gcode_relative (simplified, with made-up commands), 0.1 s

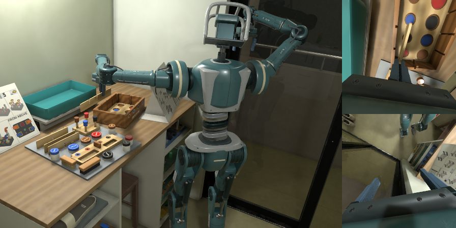R 319 -267 472, 0 0 -100, 0 100 0, 110. L 434 545 166, 0 1 -100, -60 -80 -1, 4. Base. Camera -1299 623 869, 87 -26 -43, -25 -97 7

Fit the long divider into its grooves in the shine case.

T2 G91 G1 X12.3 Y-19.4 Z-0.4 A-0.4 B-0.1 C1.3 S0.0
